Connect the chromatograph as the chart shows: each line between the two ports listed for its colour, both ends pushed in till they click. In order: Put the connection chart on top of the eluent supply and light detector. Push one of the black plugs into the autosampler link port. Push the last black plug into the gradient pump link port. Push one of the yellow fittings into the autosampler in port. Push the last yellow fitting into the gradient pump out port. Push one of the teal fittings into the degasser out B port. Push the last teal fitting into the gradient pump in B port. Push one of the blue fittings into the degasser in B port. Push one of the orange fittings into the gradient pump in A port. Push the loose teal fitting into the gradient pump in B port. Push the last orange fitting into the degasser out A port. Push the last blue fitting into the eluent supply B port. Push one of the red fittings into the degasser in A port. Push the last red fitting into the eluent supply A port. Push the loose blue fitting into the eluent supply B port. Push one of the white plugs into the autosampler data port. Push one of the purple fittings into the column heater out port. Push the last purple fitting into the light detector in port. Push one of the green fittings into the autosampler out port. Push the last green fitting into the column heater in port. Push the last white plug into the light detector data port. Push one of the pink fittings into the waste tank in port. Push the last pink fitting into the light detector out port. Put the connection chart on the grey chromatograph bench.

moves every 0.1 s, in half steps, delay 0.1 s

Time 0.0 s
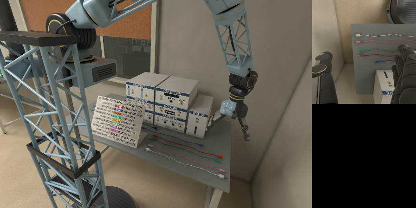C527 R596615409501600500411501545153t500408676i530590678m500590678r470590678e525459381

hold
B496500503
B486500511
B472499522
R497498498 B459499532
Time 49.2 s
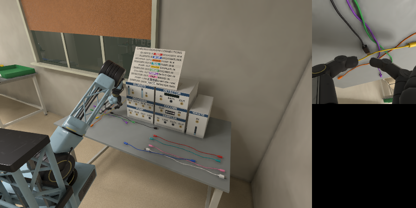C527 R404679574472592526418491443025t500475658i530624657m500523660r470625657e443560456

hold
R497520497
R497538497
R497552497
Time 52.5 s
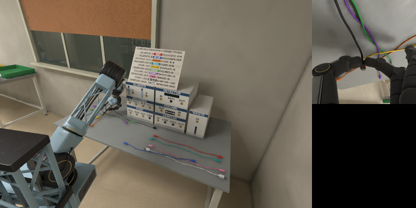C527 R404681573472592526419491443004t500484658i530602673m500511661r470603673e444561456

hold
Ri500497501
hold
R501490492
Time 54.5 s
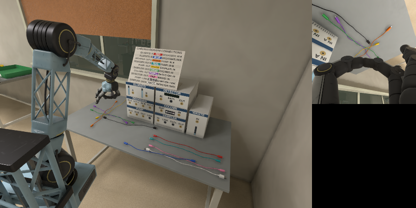C527 R417623518481592534406493467000t500488656i530595676m500504658r470594676e407513391

R530410413499516498500
R534410409499518498500m500478485
R544418408497518500500
R554428413497516500500
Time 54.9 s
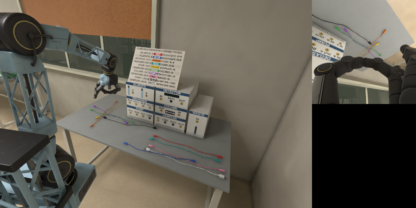C527 R424605499486592537402494479000t500488656i530595676m500505658r470594676e394510370

R570450420497516500500e473500442
R587468424497516500500
R601496436497516500500
R607520449499518498500
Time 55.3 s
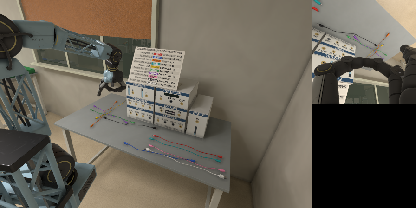C527 R441598483491592538401494490000t500488656i530595676m500505658r470594676e389510361

R610542462499518498500
R612562473497518497500
R604576486497516497500
R588582497499514498500
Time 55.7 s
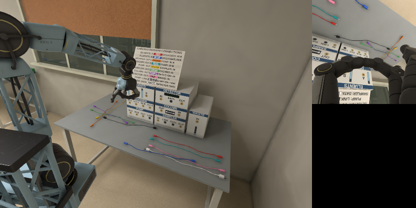C527 R464610477496593538400494503000t500488656i530595676m500505658r470594676e396510368

R575582504500514497500
R569588512500514497500
R563592517500514497500
R565598520500514497500e554514577
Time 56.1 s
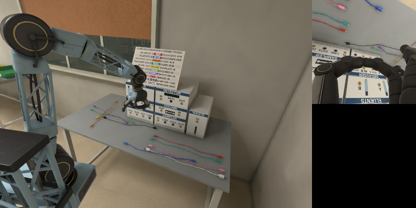C527 R479628479500593538401494512000t500488656i530595676m500505658r470594676e407511380

R568606523500514497500e560522586
R573616529500514497500e569530599
R576620529500512497500e571536600
R569606527500510497500e568540592
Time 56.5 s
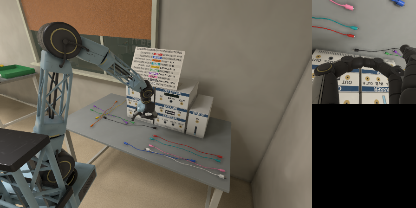C527 R494651484503593537402495521000t500488656i530595676m500505658r470594676e421517399

R566600533500510497500e568546589
R569596543500508497500e567554588
R569588551e564560588
R567574558e561562579
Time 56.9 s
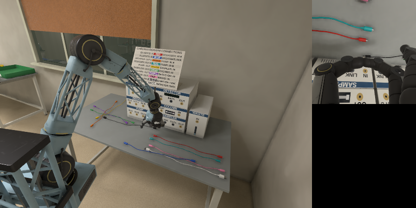C527 R508671493506593536404496526000t500488656i530595676m500505658r470594676e435528418

R560558562
R550542560
R536528551
R524518537
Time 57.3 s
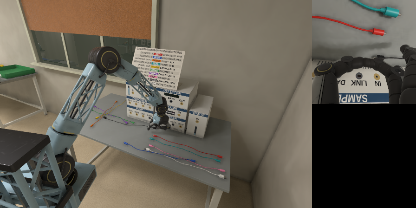C527 R519680504506593536404496526000t500488656i530595676m500505658r470594676e445539430

R511508519
hold
hold
hold
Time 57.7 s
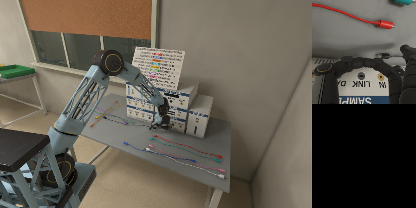C527 R521681507506593537404496526000t500488656i530595676m500505658r470594676e446540432

R483492493t500513492i500501500m500479486r500501500
R463482488t500507495i500510495m500489492r500510496
R435470493t500496500i500517491m500505499r500518490
R416468504t500491502i500524484m500514502r500522487e437464486
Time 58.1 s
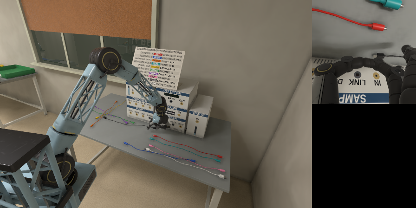C527 R513678505507593537404496526000t500487656i530604672m500506658r470604672e441536428

R400466519500496500500t500491502i500518487r500518487e430464490
R388464529500490500500i500513490r500513490
R386466536498480501500m500504501r500505496
R385468539498472501500
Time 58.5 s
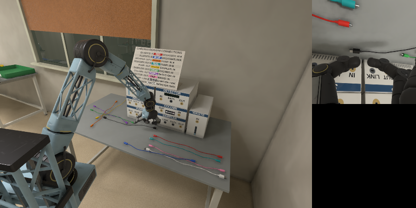C527 R490671511504592538402496519016t500479658i530624657m500518660r470622660e427529425

R385470542498466501500r500503497
R384470543500462503500e465488491
R386474546500458503500e472492498
R385478548500454503500e479496503
